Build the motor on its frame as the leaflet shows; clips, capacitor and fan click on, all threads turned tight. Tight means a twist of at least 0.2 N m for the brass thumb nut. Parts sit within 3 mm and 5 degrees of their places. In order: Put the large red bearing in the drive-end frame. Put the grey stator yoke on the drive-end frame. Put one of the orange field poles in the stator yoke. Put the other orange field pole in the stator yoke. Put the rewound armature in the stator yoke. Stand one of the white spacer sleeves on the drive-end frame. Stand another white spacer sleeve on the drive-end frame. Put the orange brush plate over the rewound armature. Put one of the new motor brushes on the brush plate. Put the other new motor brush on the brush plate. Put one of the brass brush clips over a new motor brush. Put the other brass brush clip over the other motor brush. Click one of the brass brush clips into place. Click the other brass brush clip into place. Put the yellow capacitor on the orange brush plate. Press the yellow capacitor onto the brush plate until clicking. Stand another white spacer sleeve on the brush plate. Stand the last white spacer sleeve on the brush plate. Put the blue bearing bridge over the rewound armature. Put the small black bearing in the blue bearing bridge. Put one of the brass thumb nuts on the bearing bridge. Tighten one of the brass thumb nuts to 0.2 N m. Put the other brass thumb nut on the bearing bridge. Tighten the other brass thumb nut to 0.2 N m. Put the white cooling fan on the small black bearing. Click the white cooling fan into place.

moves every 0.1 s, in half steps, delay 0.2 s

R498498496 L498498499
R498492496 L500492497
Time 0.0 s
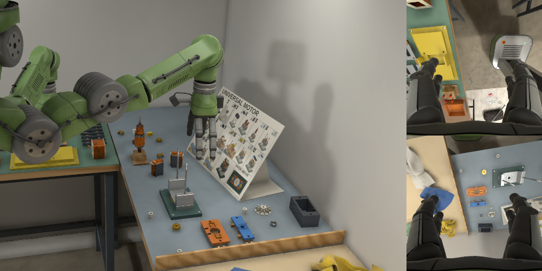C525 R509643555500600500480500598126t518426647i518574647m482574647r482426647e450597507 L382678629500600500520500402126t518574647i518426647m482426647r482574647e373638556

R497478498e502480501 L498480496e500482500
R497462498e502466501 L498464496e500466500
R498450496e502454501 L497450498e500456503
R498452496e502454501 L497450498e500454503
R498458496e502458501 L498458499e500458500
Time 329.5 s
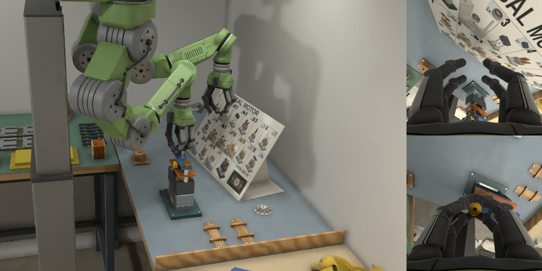C525 R493678615500600501548500412000t519495646i518506646m482506646r482495646e459636548 L525665672500600500590500456030t519523647i518477647m482477647r482523647e454622650

R498500499498620499500e500498503
R498498499498620499500e500496503
R497498500500618500500e502496501
R497498500500618500500e500496500
R497500500500620500500e502500501
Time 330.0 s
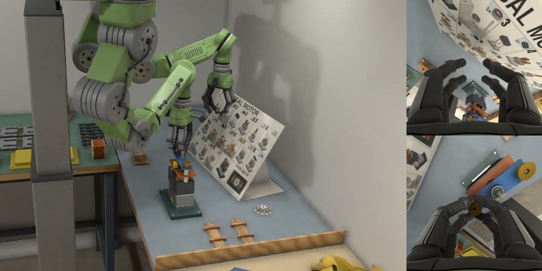C525 R493678615501600500444500417000t519495646i518506646m482506646r482495646e460637549 L525665672500600500590500456030t519523647i518477647m482477647r482523647e453622650

R497498500500620500500e502502501
R496498502500620500500e502500501
R498498503500620500500e502498501
R498498503500620500500e502496501 Le500502500
R499496504500620500500i500481490e500498500
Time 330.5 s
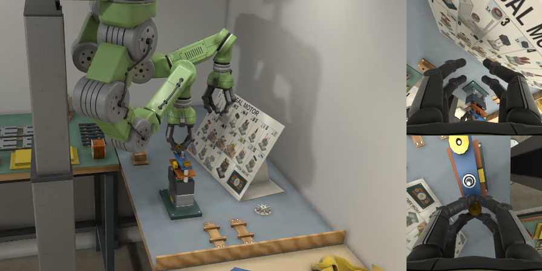C525 R493678614500600499401500511000t519496646i518504646m482506646r482495646e460637549 L525664672500600500590500456030t519523647i518477647m482477647r482523647e453622650

R500496503501620498500e502502501
R502498501501620498500e500504500
R502498501500620500500e500502500
R502498501500620500500e502498501
R502498501500620500500e500500500
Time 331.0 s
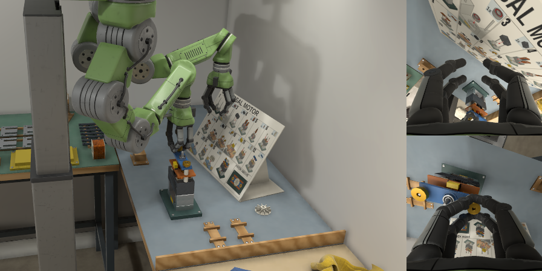C525 R492678615499600500474500597000t519496646i518504646m482504645r482496646e460637549 L525664672500600500590500456030t519523647i518477647m482477647r482523647e454622650

R500498500501620498500e500502500
R502496501501620498500i500482490r500517490e500502500
R500496500500620500500t499508496i500489494m500490495r500511494
R500496500500612500500t499498499i500501498m500502499r500499498
R499496502500570500500t499492500i500510501m500510502r500491501
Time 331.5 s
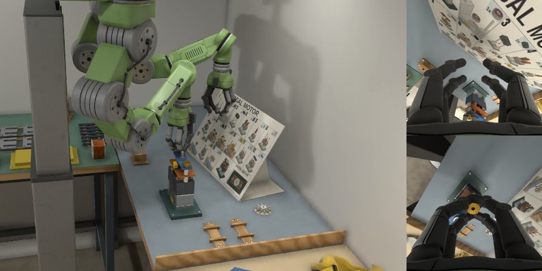C525 R493678615499600500566500575000t519494646i518504646m482503645r482496646e460638549 L525665672500600500590500456030t519523647i518477647m482477647r482523647e454622650

R499494502500520500500t500493500i500510501m500512502r500489502
R497494500500456500500t500494500m500511502r500489502
R496496499500406500500m500505500r500491501
R496498499501384498500t500499500i500501500m500501500r500494501
R498500499500380500500r500499500
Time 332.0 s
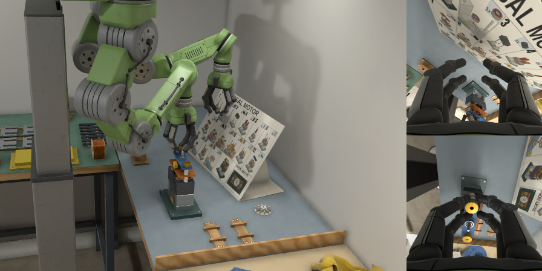C525 R493677615499600500579500561012t519486646i518514647m482514647r482486647e460638549 L525665672500600500590500456030t519523647i518477647m482477647r482523647e454622650

R498500499500380500500r500502500
R498500499500380500500
R498500499500382500500r500502500
R498500499500382500500
R498498499502380501500
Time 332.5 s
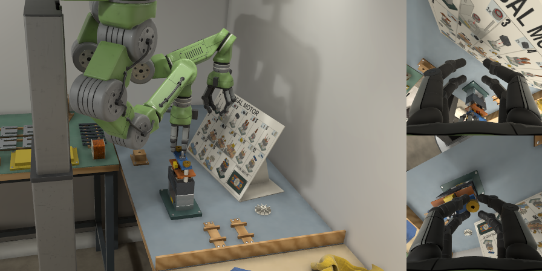C525 R493677615500600500483500599013t519485646i518514647m482515646r482484647e459632548 L525665672500600500590500456030t519523647i518477647m482477647r482523647e454622650

R497498498502380501500
R498498499501380498500e500492497
R498500499501380498500e500500500
R498500499500382500500e500502500
R498500499500382500500e500500500
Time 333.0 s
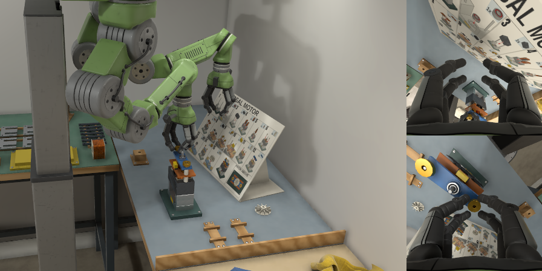C525 R493677615500600500402500520013t519485646i518514647m482515646r482485647e459629548 L525665672500600500590500456030t519523647i518477647m482477647r482523647e454622650

R498500499500380500500e500500500
R498498499500380500500e498502499
R498498499500380500500
R498498499500380500500e500498497
R497500498502380501500e500506497 Le502500501
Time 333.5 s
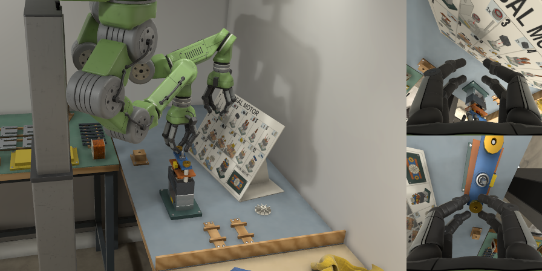C525 R493677615500600499429500430013t519485646i518515647m482515646r482485647e459629548 L525665672500600500590500456030t519523647i518477647m482477647r482523647e454622650

R498500499502380501500e498506499
R498498499501380498500e498498499
R498498499501380498500t500502500i500497500m500497500r500504500e498498499
R498500499500380500500t500505500i500495500m500495500r500506500e500504500 Le500498500
R498500499500380500500i500495500m500501500r500506500
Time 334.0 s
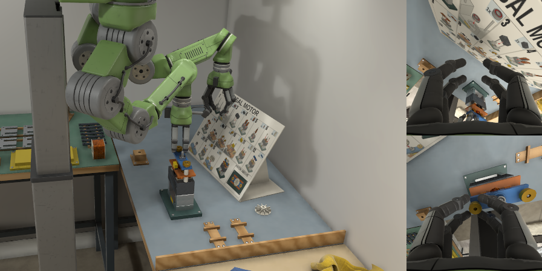C525 R493677615501600500529500404013t519485646i518514647m482515647r482485647e459629547 L525664672500600500590500456030t519523647i518477647m482477647r482523647e454622650

R498500499500380500500t500505500i500495500m500502500r500503500
R498502499500388500500t500505500i500495500m500502500r500501499
R501502498500428500500t500505500i500495500
Rt500500499i500498499m500498499r500505498
Rt500504498i500493496m500492497r500511496
